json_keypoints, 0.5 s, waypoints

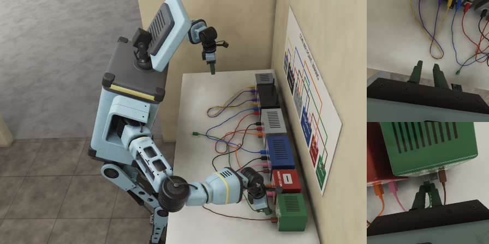R 576 -405 825, 34 -1 -94, 0 -100 1, 14. L 376 350 1023, 8 0 -100, 0 -100 0, 28. Base. Camera 391 -1251 2042, -10 75 -65, 99 5 -9
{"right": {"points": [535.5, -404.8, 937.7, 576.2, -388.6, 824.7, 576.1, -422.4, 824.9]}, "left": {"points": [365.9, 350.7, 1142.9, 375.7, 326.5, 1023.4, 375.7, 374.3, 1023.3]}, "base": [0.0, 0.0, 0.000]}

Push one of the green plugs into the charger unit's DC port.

{"right": {"points": [553.1, -405.3, 937.9, 595.4, -395.7, 825.6, 595.4, -415.7, 825.7]}, "left": {"points": [365.9, 350.7, 1142.9, 375.7, 326.6, 1023.4, 375.7, 374.4, 1023.3]}, "base": [-0.3, 0.0, -0.001]}
